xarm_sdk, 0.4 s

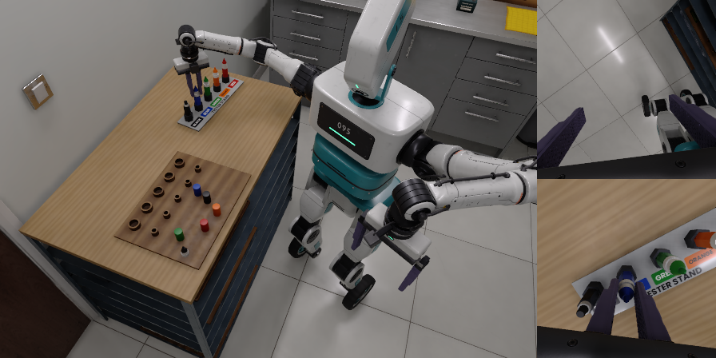R 208 -706 102, 0 0 -100, -96 27 0, 24. L 388 327 308, 0 0 -100, 0 -100 0, 128. Base. Camera 865 448 1129, -43 -46 -78, -74 67 1
right.set_servo_cartesian([207.8, -705.8, 101.9, 179.8, -0.3, -105.8])
right.set_gripper_position(162)
left.set_servo_cartesian([387.7, 326.9, 308.3, -180.0, 0.0, 0.0])
left.set_gripper_position(850)
base.move(0.0, 0.0, 0.0)

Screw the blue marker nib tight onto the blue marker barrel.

right.set_servo_cartesian([207.7, -705.9, 101.0, 179.9, -0.4, -157.3])
right.set_gripper_position(127)
left.set_servo_cartesian([387.8, 326.7, 308.3, -180.0, 0.0, 0.0])
